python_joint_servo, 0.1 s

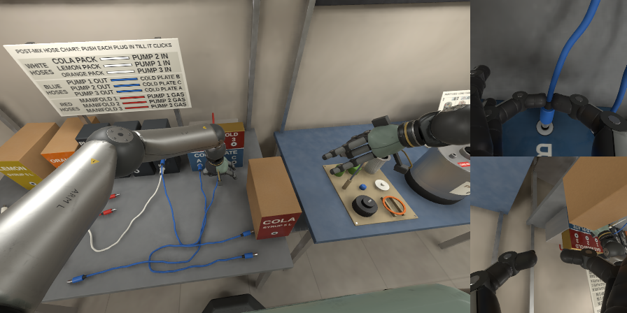R joints 95 99 -87 124 -56 9 -5, 491 -389 329, 54 38 -75, -57 82 0, 25, tips 0 -22 129, 23 102 130, 0 21 130, -23 101 131. L joints 83 -4 -122 53 -54 0 62, 657 -1 35, 24 0 -97, 0 100 0, 3, tips 0 11 129, 23 -77 145, 0 -9 131, -23 -76 146. Torso joints 813. Base. Camera 133 -14 738, 66 -8 -75, -13 -99 0
right.servo_j([1.664, 1.723, -1.522, 2.164, -0.975, 0.162, -0.092])
right.gripper.move(0.025)
right.move_thumb(0.000, -0.022, 0.129)
right.move_index(0.023, 0.102, 0.130)
right.move_middle(0.000, 0.021, 0.130)
right.move_ring(-0.023, 0.101, 0.131)
left.servo_j([1.443, -0.066, -2.121, 0.916, -0.939, -0.008, 1.087])
left.gripper.move(0.003)
left.move_thumb(0.000, 0.011, 0.129)
left.move_index(0.023, -0.077, 0.145)
left.move_middle(0.000, -0.009, 0.131)
left.move_ring(-0.023, -0.076, 0.146)
torso.move(0.813)
base.move(0.000, 0.000, 0.000)

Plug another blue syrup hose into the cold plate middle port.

right.move_index(0.023, 0.103, 0.128)
right.move_middle(0.000, 0.020, 0.131)
right.move_ring(-0.023, 0.103, 0.129)
left.servo_j([1.439, -0.076, -2.125, 0.890, -0.930, -0.007, 1.077])
left.gripper.move(0.000)
left.move_thumb(0.000, 0.001, 0.122)
left.move_index(0.023, -0.078, 0.146)
left.move_middle(0.000, 0.007, 0.121)
left.move_ring(-0.023, -0.077, 0.145)
